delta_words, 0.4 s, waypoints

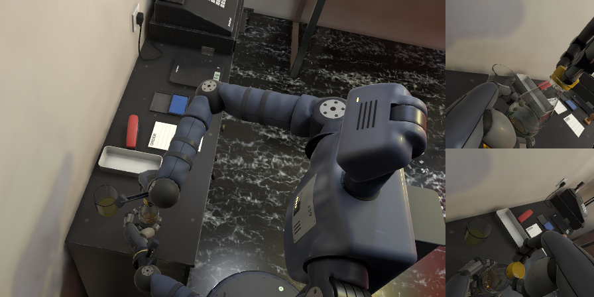R -72 1060 597, -1 100 1, -33 -1 94, 23, tips 12 27 124, 23 62 125, 8 67 125, -10 43 56, -22 41 51. L -71 1179 598, 37 35 86, 92 0 -40, 52, tips 15 -12 124, 24 -78 125, 6 -80 125, -10 -43 56, -22 -42 51. Camera 1281, 11 80 60, 99 -14 0

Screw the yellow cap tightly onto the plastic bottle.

R right 0 ccw 2 close 23t516529489i498488495m498483493r500500500l501499501 L down 1 tipaway 0 close 15t502480497i498511498m499510498r500500500l501501501
